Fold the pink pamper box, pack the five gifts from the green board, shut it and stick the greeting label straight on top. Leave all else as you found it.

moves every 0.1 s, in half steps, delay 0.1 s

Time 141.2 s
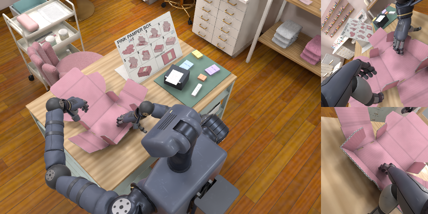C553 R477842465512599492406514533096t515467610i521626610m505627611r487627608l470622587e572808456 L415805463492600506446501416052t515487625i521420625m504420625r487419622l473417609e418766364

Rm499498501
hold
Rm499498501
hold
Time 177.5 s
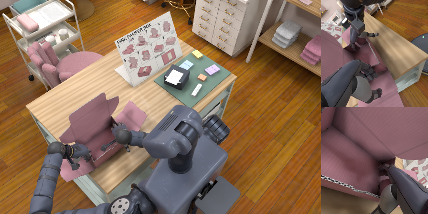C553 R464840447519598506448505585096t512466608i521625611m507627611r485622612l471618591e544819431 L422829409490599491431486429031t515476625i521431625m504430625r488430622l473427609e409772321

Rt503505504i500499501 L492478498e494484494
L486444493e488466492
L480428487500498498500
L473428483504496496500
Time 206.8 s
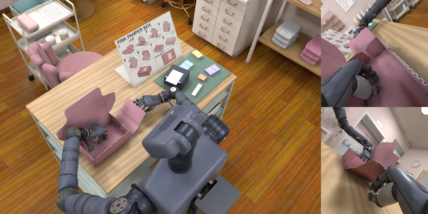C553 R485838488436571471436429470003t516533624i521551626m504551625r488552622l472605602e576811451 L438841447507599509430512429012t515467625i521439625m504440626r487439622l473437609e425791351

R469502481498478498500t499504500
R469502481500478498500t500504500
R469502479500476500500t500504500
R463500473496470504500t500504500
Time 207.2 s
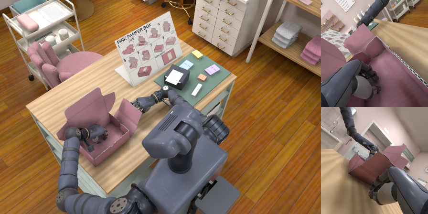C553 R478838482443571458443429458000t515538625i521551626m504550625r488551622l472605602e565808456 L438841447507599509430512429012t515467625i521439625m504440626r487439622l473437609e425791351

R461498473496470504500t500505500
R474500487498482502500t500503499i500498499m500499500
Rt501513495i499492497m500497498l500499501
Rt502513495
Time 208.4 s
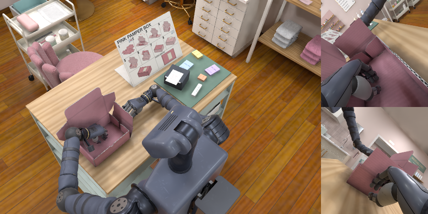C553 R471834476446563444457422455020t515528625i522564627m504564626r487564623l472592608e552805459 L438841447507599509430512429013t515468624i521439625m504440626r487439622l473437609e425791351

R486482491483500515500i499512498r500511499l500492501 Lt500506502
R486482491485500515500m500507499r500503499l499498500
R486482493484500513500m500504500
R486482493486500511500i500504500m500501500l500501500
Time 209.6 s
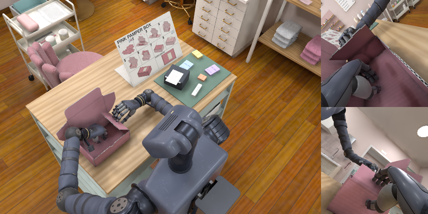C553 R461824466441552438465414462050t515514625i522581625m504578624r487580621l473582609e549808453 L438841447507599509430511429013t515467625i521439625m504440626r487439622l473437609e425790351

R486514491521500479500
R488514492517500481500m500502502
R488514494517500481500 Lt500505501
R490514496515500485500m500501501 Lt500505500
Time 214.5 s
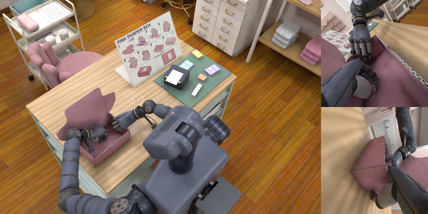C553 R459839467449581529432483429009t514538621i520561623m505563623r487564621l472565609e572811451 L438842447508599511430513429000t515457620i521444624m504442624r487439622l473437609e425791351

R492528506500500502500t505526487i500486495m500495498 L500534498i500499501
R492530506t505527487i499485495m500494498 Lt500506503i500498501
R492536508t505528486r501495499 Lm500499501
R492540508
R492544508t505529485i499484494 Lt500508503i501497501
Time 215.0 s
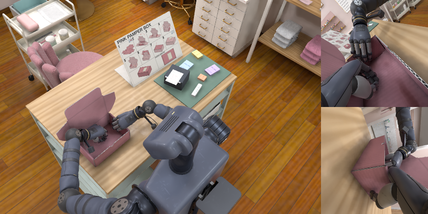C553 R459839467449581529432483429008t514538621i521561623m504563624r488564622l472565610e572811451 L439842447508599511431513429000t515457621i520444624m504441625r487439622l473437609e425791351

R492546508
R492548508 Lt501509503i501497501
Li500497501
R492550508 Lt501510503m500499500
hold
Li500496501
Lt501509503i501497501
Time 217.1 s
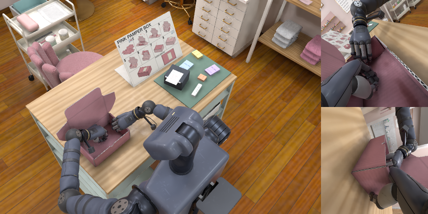C553 R459840467450582528431482429014t514534622i521562624m504565624r487563621l472566609e571811450 L439842447508599511430513429000t514457621i521444624m505441625r487439622l473437609e425791351

R496550510i500499500
hold
Rt502505499i500498500m500498500
Rt503513496i500495499m500497499r500498500
R496552510t505526489i499488496m500493497r500496499l500499500
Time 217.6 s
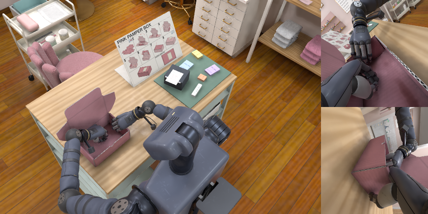C553 R459840467450582528431482430012t514534623i521560624m504563625r487563622l472566609e571811450 L439842447508599511430513429000t514457621i521444624m504441625r487439622l473437609e425791351

Rt507537480i499481492m500491496r501494498
hold
Rt507537480i499481492m500491496l500499500
hold
Ri500481492l500498500
hold
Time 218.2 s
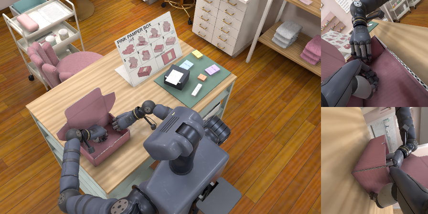C553 R459840467451582528431482430009t513536623i518559624m503561624r488562621l472565609e571811451 L439842447508599511430513429000t514457621i521444624m504441625r487439622l473437609e425791351

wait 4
Rt506532484i500484493m501492497r500496499
R496554510t505525489i500488495m501495498r500497499
Rt504518493i500492497m501497499r500498499
R496552510t503514495i499494498m500498499
Rt503512497i499496499m500498500r500498500
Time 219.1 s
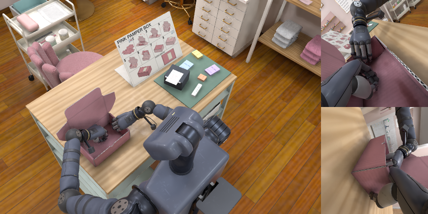C553 R459840467450582528431482430010t513535623i521560624m504561624r488563621l472564609e571811451 L439842447508599511430513429000t514457621i521444624m504441625r487439622l473437609e425791351

Rt503510497i500496499m500499500r500499500
Rt503509498i500497499
Rt502508498
Rt502507498i500498499m500499500
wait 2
R496504508502500502500t503510497i500496499
R498502506500500500500t504523491i499489497m500495498r500497499
R494502506t506535481i499481492m500490495r501494498l501498500
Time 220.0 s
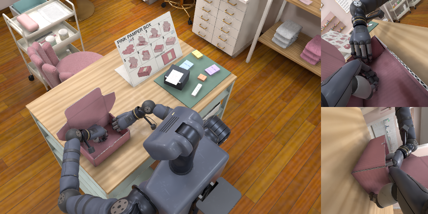C553 R459840467452583528431483430012t514535623i521561625m504562625r487563622l472564609e571811451 L439842447508599511430513429000t514457621i521444624m505441625r487439622l473437609e425792351

R498500504t506537480i499481492 L498534496t500507503i500498501
Rt506537480i499482492m501491496l500497500
R496498502i499486494m501493498r500496499 L498532496
Rl500497499
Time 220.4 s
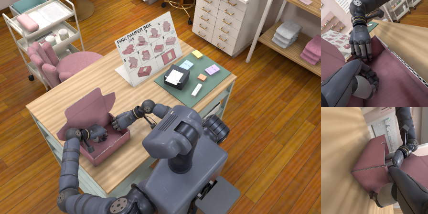C553 R459840467452583528431483430004t515537623i521555623m504558623r488560621l473563609e572811451 L439842447508599510430513430000t515457621i521444624m505441625r487439622l473437609e425791351

R496498502t505536479i499485493l500496499
Ri499485493r500495498 Lt500508503
Li500497501
hold
Lt500509503
hold
Rt504537479m500494497
Lt500508503
R496504502
R496510502
R496516502
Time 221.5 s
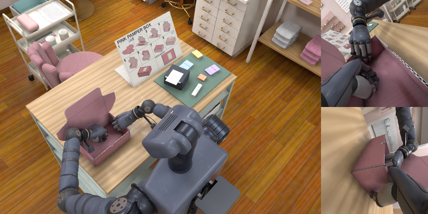C553 R459840467451583528431483430004t515538623i520555623m505558624r488560621l472563609e572811451 L439842447508599510430513430000t515457621i521444624m505441625r487439622l473437609e425791351

R496522502
R496526502
R498532502
R498538502i500486494
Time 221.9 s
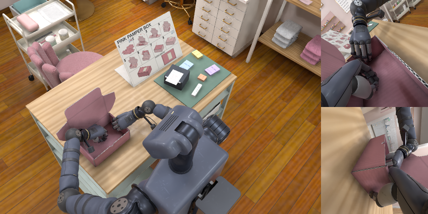C553 R459840467451582529431483430004t514537623i520555623m504558624r487560621l472563609e572811451 L439842447508599511430513429000t515457621i521444624m504441625r487439622l473437609e425791351

R496542502t507537479i500484493m500493497l501497500 L498534498
R496548502
R498550502
R498554502
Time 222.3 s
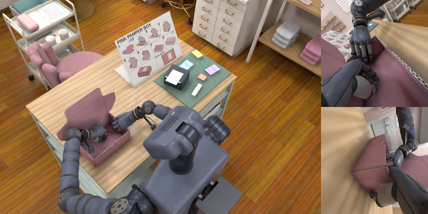C553 R459840467450582529430483431003t514537623i525554623m504557624r487560621l473563610e571811450 L439842447508599511430513429000t515457621i521444624m504441625r487439622l473437609e425791351

L498536498
R498554502
hold
hold
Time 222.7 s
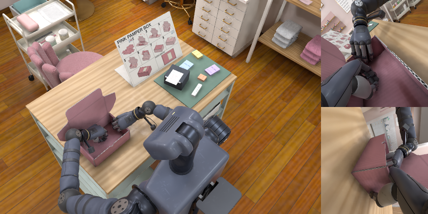C553 R459840467451582529430482431003t514537623i525554623m504557624r487560621l473563610e572811450 L439842447508599511431513429000t515457621i521444624m504441625r487439622l473437609e425791351

R494506508500494502500t503520492i497492497m500496499r500498499l500498500
R494506508502494504500t501500500i500499500m500499500r500499500l501500500
Rt499498500i500501500m500501500r500501500l500502500
R498508502t499498500i501502500m500503500r500503500l500503500 L500534494
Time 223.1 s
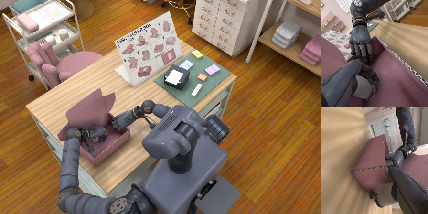C553 R458840468449581529432483429007t515535623i526555624m504558624r487560621l474563610e572811451 L438842448508599511430513429000t515457621i521444624m505441625r487439622l473437609e425791351

R498510504500498502500t499498499i501504499m500504499r500505500l499505500 L500532496i500498501
R498510504500498500500t499492500i501509500m500509500r500508500l499507500
R500504504498498494500t500482500i499518501m500517501r500515500l500511500
R500498504494496488500t501478501i499522502m500521502r500514501l500517499
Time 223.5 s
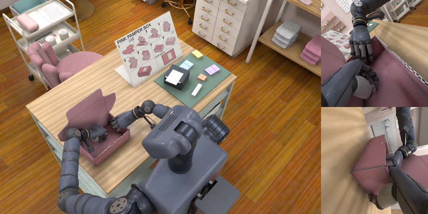C553 R458840468449581529432483429019t514529623i527562624m504565624r487567621l473570610e572811451 L438842448508599511430513429000t515457621i521444624m505442625r487439622l473437609e425791351

R498484504487496480500t501484501i497517501m500514501r500513500
R498470504483496473500i496509500m500507500 Li500497501
R498462504481496469500t500498500r500504500
R498460502479496469500
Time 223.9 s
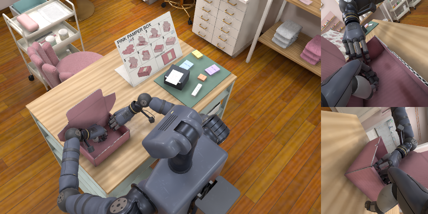C553 R459833468466592518431488428057t515510624i522582625m504583625r487583621l473585609e564806459 L438842448508599510430513429000t515457621i521444624m505442625r487439622l473437609e425791351

R498454502477496469500i499501500
R500448502477496471500
R502436500477496473500
R502432500477496475500
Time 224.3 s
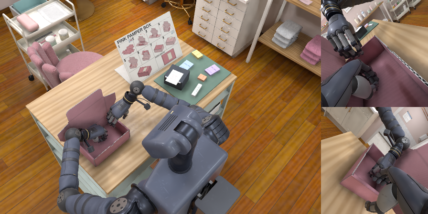C553 R460823467484599503431491428057t515510624i521583625m504583625r487583622l473585609e555800464 L438842448508599510430513429000t515457621i521444624m505442625r487439622l473437609e425791351

R500456502485498483500
R498488502
hold
hold
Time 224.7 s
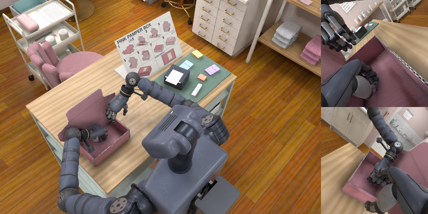C553 R461815466494600494431492428057t515510624i521583625m504583625r487583622l473585609e549795468 L438842448508599510430513429000t515457621i521444624m505442625r487439622l473437609e425791351

hold
R496504504
hold
R494506504
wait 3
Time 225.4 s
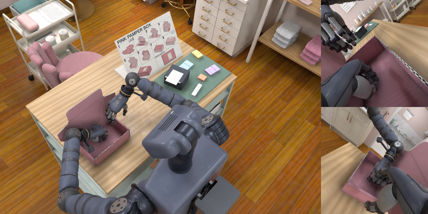C553 R461815466494600494431492428057t515510624i521583625m504583625r487583622l473585609e548795468 L438842448508599510430513429000t515457621i521444624m505442625r487439622l473437609e425791351

R508478510496512506500
R519452515492526512500
R523444517491530514500
R521446517490530512500
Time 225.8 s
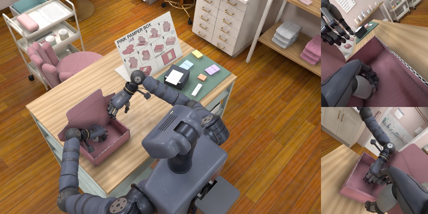C553 R464808467487599492424485437057t515510624i521583625m504583625r487583622l473585609e553795468 L438842448508599510430513430000t515457621i521444624m505442625r487439622l473437609e425791351

R519446517490532512500
R519448515492532512500
R521448515492530512500
R517448517493530514500
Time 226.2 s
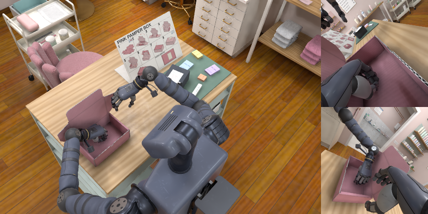C553 R469793470473596491412472461057t515510624i521583625m504583625r487583622l473585609e565796468 L438842448508599510430513430000t515457621i521444624m505442625r487439622l473437609e425791351

R507450518493530514500
R497454516492530512500
R481458515496530512500e492508494
R467462515499532514500
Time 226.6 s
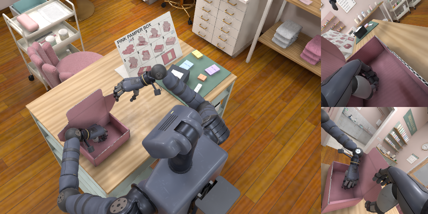C553 R469783473463593494409462481057t515510624i521583625m504583625r487583622l473585609e569796468 L438842448508599510430513429000t515457621i521444624m505442625r487439622l473437609e425791351

R452466514499532514500
R444470514501530514500
R438472514501530514500
R436472512501532514500
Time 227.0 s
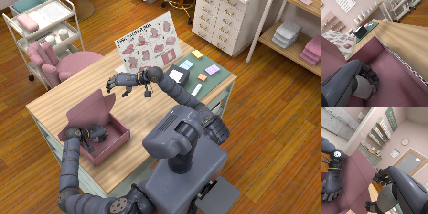C553 R457774476451587505413451506057t515510624i521583625m504583625r487583622l473585609e558798466 L438842448508599510430513429000t515457621i521444624m505442625r487439622l473437609e425791351

R428474509501532514500
R420476501500530512500
R413484483500522508500
R411496469502514506500
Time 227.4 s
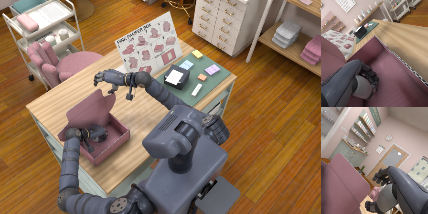C553 R443768476446583515420444522057t515510624i521583625m504583625r487583622l473585609e546799463 L438842448508599510430513429000t515457621i521444624m505442625r487439622l473437609e425791351

R421524465
R439546466
R465554481
R488548496
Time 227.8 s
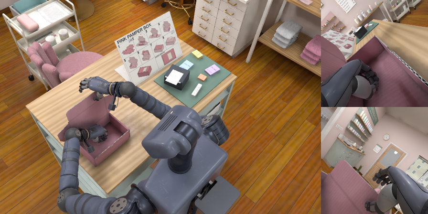C553 R428774467445582518422443525058t515510624i521583625m504583625r487583622l473585609e533801456 L438842448508599511430513430000t515457621i521444624m505442625r487439622l473437609e425791351

R498532504
hold
hold
L500530496
R500504502t500503500i500497500m500497500r500498500l500498500
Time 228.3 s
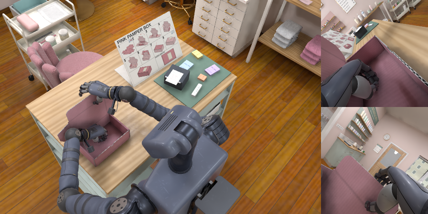C553 R428778467445582518422442525058t515510624i521583625m504583625r487583622l473585609e535804453 L438842448508599510430513429000t515457621i521444624m505442625r487439622l473437609e425791351

R516506487t501506500m500499500
R533508471498500498500t500502500m500498500r500498500
R539508467498500494500t500507500i500496500m500498500
R535508469496500488500t500499500i500500501m500499500
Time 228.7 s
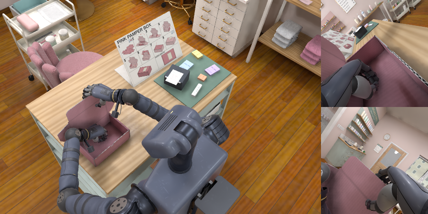C553 R433779462446582518422443525051t515514624i521580625m504581625r487581622l473583609e537806452 L438842448508599510430513430000t515457621i521444624m505442625r487439622l473437609e425791351

R531510471493500484500i500501500
R527512473493500482500
R525516475493500482500
R521522479495498480500
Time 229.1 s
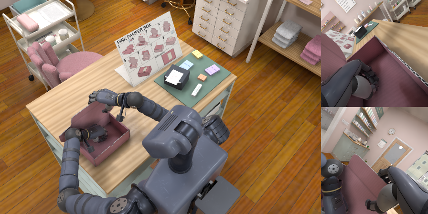C553 R442781455456589514416454528055t515514624i520586625m504581625r487581622l473583609e538807451 L438842448508599510430513429000t515457621i521444624m504442625r487439622l473437609e425791351

R517528481493498480500i501494500
R513534483493498480500i501491500
R508538490493498478500i501489500m500497500
R502538494493500480500i501490500
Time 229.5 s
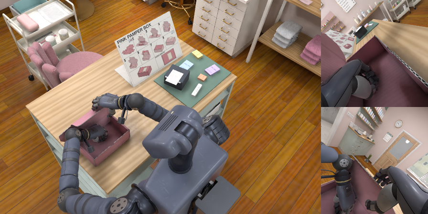C553 R446785451468594510410466529054t515513624i521583625m504582625r487581622l473583609e537806452 L438842448508599511430513429000t515457621i521444624m504442625r487439622l473437609e425791351

R498532500495500486500i500491500
R498522502m501496500
R502490498500498502500
R508458494502498510500i500498500m501495500
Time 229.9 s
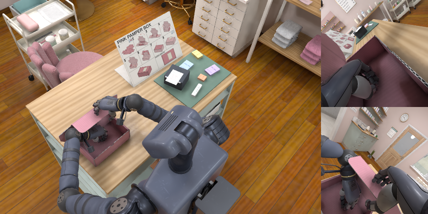C553 R447787449471595509409470529050t515513624i521576625m504580625r487581622l473583609e537806451 L438842448508599511430513429000t515457621i521444624m504442625r487439622l473437609e425791351

R514438489504500512500i500499500m500499500
R516436493500500508500i500500501m500501500e483476523
R511464524486498503500i500501500e505472536
R506498560474496497500i500503500m500501500
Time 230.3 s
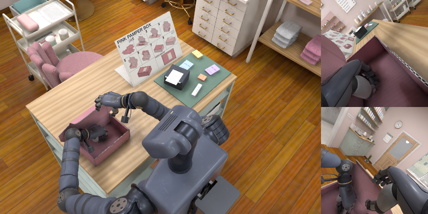C553 R451775449465593507411464529050t515513624i521576626m504580625r487581622l473583609e535802456 L438842448508599511430513430000t515457621i521444624m504441625r487439622l473437609e425791351

R505514576468494493500i500504499 L500530496
R505516576466494493500i500503500
R505518576466494493500
R505520576466494493500m499502500
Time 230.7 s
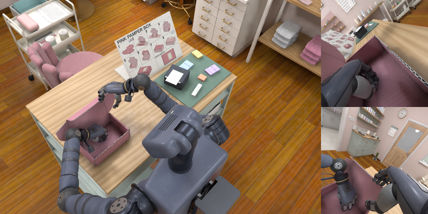C553 R453777463469594482408476532051t515513624i521580625m505579625r487582622l473583609e540800460 L438842448508599511430513429000t515457621i521444624m504441625r487439622l473437609e425791351

R505520576466496493500m499502501r500498500
R503520576468496493500m499503501
R501518574468496493500
R503520574466496495500m500501500
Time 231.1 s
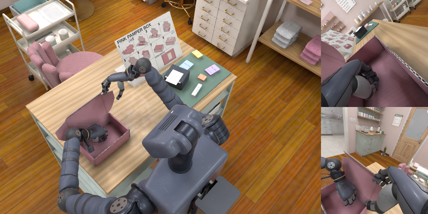C553 R455780478475587458406489533052t515513624i521580625m504581626r487580622l473583609e540796464 L438842448508599511430513429000t515457621i521444624m504442625r487439622l473437609e425791351

R503524574468500497500m500499500
R499532572468506499500
R494538566470512503500r500501500
R492544558474518507500
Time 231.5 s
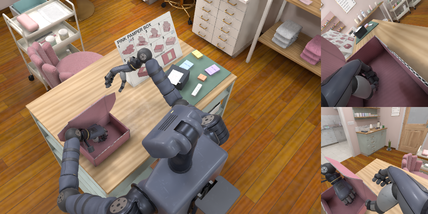C553 R455785491474576440407497536052t515513624i521580625m504581626r487580622l473583609e538793466 L438842448508599511430513429000t515457621i521444624m504442625r487439622l473437609e425791351

R490548550478524509500
R490548542480526511500
R487550540482526511500
R487550540482526511500
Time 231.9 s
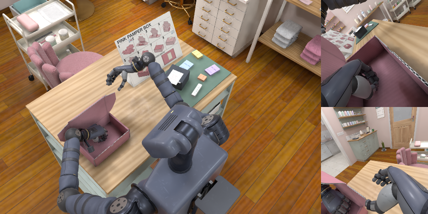C553 R453794501458562434415498552052t515513624i521580625m504580626r487581622l473583609e539795464 L438842448508599510430513429000t515457621i521444624m504442625r487439622l473437609e425791351

R487550538482528509500
R483548531484526509500
R470546491490516506500
R460542449
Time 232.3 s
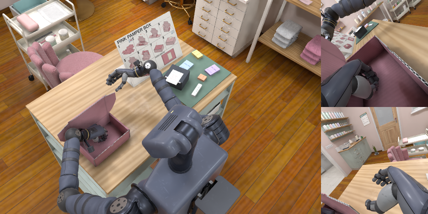C553 R448804506441550436427500568052t515513624i521580625m504580626r487581622l473583609e539802458 L438842448508599510430513429000t515457621i521444624m504442625r487439622l473437609e425791351

R487530430
R524518433
R534510445
R522504453
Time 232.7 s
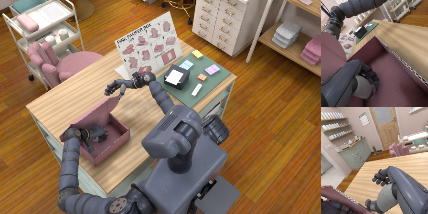C553 R451808491441550437427500568050t515515624i521580625m504580626r487581622l473583609e545811447 L438842448508599510430513429000t515457621i521444624m504442625r487439622l473437609e425791351

R508502454e535520481
R498504448t501496501e531518481
R486504450498502500500t502495501e513516474
R474502455498506500500t502493501e507512478
